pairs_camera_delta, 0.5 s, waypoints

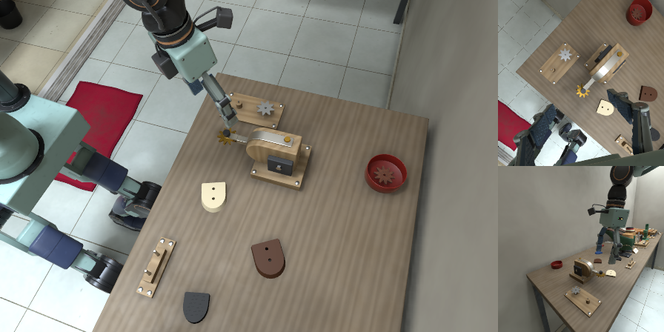R -72 -124 719, 23 45 86, 62 62 -49, 110. Base. Camera 746, -6 -47 -88

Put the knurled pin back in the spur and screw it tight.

position x=-1 y=-1 z=-2 rotation rx=+0.1 ry=-0.5 rz=-1.2 grip=+28 | base forward=+0 left=+0 turn_left=+0.0
